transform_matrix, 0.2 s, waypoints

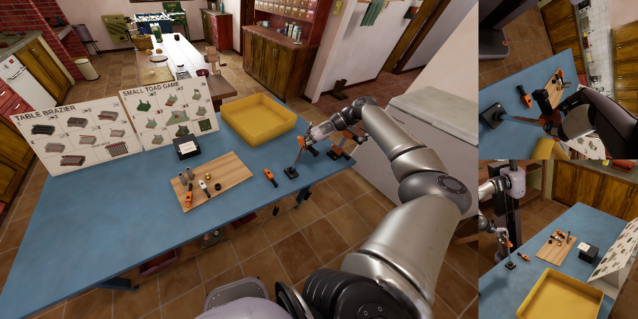R 500 -403 226, 40 7 -91, -17 99 0, 11, tips 13 23 104, 13 55 105, 6 37 52, -8 36 47. Base. Head -15 49. Camera 127 -23 658, 64 -17 -75, -26 -97 0
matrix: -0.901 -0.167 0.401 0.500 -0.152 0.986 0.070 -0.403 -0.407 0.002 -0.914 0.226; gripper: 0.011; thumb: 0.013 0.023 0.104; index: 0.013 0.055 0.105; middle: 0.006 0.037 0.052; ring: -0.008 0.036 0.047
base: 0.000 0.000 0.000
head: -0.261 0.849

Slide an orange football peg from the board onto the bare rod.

matrix: -0.901 -0.167 0.401 0.499 -0.152 0.986 0.069 -0.403 -0.407 0.002 -0.913 0.167; gripper: 0.000; thumb: 0.015 0.033 0.102; index: 0.014 0.044 0.102; middle: 0.006 0.038 0.052
